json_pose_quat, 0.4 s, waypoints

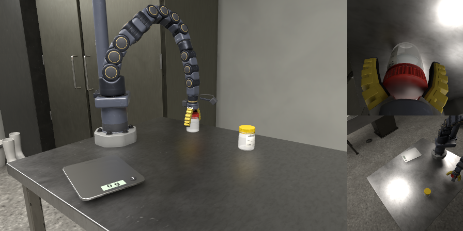R 324 78 40, 0 1 -100, -59 -81 -1, 73. Camera 137 -1011 346, 9 97 -24, 99 -10 -2
{"arm": {"position": [0.324, 0.078, 0.040], "rotation": [0.004, -0.951, 0.309, 0.002], "gripper": 0.073}}

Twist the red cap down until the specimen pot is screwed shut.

{"arm": {"position": [0.325, 0.079, 0.047], "rotation": [-0.011, -0.949, 0.313, -0.042], "gripper": 0.088}}
